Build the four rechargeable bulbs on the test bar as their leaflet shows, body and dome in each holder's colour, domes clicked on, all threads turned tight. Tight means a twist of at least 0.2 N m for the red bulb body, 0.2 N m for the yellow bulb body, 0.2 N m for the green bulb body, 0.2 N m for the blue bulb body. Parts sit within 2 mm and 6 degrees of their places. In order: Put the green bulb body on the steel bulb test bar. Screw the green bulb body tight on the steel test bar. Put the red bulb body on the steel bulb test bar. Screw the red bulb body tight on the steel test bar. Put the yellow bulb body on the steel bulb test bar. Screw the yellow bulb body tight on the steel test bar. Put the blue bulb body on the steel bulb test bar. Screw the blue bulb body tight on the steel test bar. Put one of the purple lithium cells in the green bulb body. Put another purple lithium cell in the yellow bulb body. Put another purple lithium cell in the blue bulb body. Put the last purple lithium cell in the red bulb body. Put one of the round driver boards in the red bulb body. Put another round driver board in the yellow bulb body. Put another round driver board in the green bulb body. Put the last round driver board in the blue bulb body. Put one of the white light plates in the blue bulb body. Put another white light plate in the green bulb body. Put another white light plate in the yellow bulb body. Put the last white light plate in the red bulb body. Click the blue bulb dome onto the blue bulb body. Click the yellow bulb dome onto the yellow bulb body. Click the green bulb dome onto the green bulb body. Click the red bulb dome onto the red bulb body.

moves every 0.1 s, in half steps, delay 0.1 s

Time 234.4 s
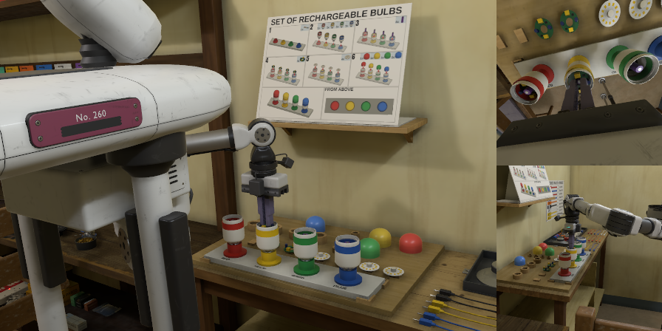C513 R504613549500600500580500441006e415564538

R500500500
hold
R500500500500500500495
hold
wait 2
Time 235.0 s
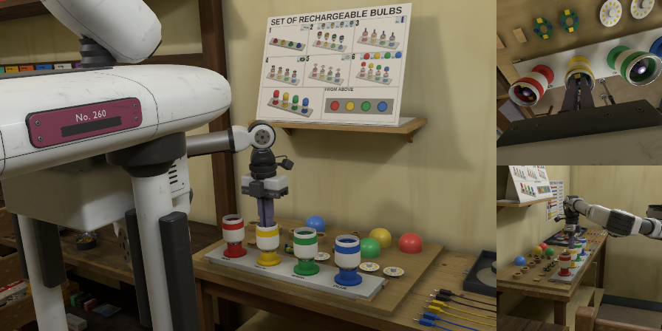C513 R504613550500600500580500441004e415564538

hold
hold
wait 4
R499478502
R501458507
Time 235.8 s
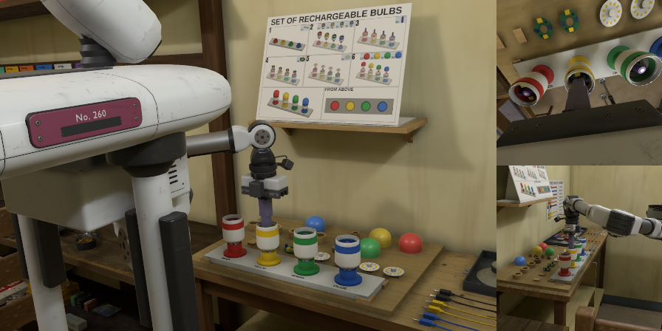C513 R504613550500600500580500441000e415564538

R504462526
R507484546
R510516569
R511542583
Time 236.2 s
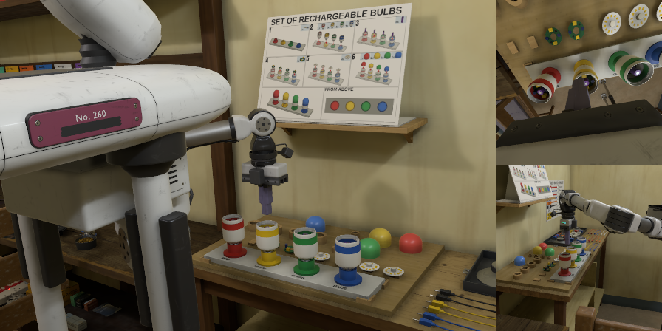C513 R504607557500600500580500441000e417561538

R512562585502502501500
R510572578
R509576567
R507576555
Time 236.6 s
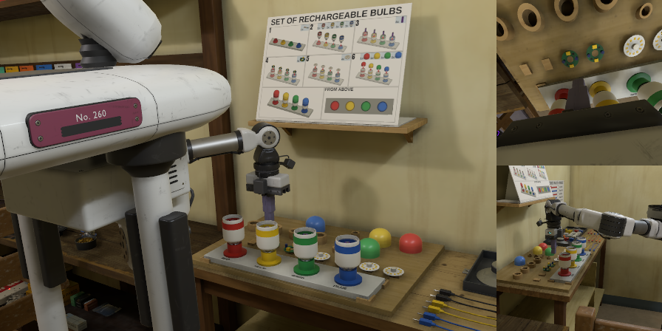C513 R507620574500600499580500440000e423567542

R504566536
R502548516
R500526504
hold
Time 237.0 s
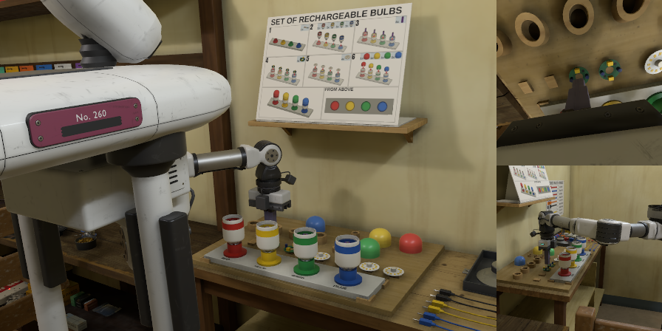C513 R507632580500600500580500440000e426574544

hold
R500500500
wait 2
R500516500
R498528499500502500509
